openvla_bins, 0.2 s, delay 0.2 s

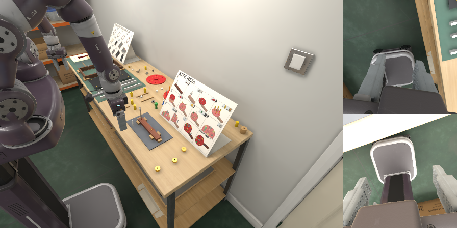R -219 25 786, -1 77 63, 47 56 -68, 94. L -687 -292 1178, -1 77 64, 99 -9 12, 42. Base. Camera 755, 0 -77 -64

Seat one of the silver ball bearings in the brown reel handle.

128 128 128 128 128 128 255 128 128 128 128 128 128 115 122 138 117
